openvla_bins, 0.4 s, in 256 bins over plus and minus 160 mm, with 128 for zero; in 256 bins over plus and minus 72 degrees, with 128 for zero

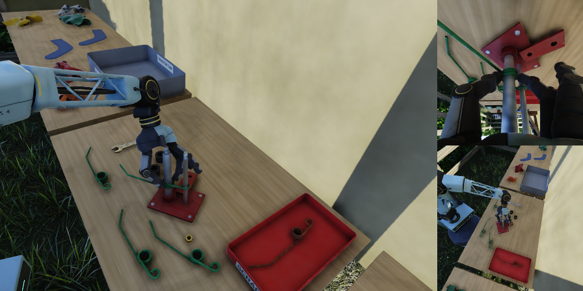R -162 103 821, 21 92 32, 81 -35 47, 30, tips 0 -29 176, 30 97 176, 0 25 177, -30 95 176. Base. Camera 716, 9 -76 -64

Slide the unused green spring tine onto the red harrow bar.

124 150 146 127 130 126 27 128 128 128 128 128 128 128 128 128 128 128 128 128 128 128
